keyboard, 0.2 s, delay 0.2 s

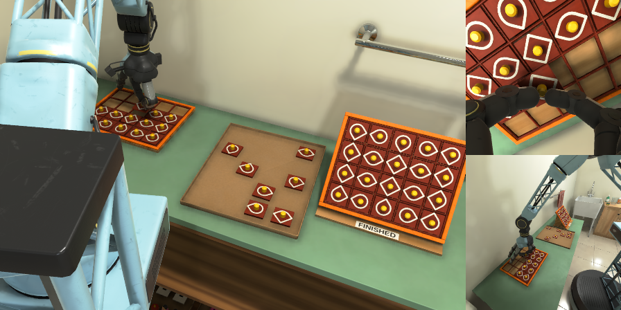R -248 715 1091, -4 100 6, -54 -7 84, 6, tips 0 -17 158, 30 111 168, 0 12 160, -30 111 168. Camera 772, 2 64 77, 100 -4 0

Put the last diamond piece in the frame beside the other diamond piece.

> a3 f4 w3 x6
